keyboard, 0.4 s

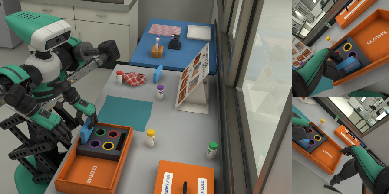R -316 779 880, 1 100 0, 100 -1 -5, 96, tips 15 -12 123, 21 106 124, 4 106 125, -13 107 122, -28 104 102. L -233 898 1098, -2 100 4, -99 -2 14, 16, tips 15 -28 124, 24 -59 125, 6 -60 125, -10 -43 56, -22 -42 51. Base. Camera 1014, 2 55 83, 100 -4 0

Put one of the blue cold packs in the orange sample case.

L> f9 x15 thumb 1 0 0 index -1 1 0 middle 1 -1 0
